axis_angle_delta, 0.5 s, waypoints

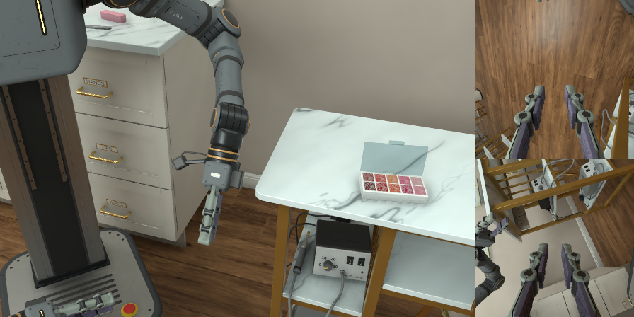R 374 36 106, -12 97 -20, -26 -23 -94, 20. L 397 258 228, 40 -41 -82, -65 51 -57, 29. Camera 1045 -8 881, -74 38 -56, 45 89 1

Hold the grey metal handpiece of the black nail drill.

right position: -0.1 -0.1 0.0
left position: -8.0 6.3 -11.0; rotation: -0.59 0.24 0.77 34.3
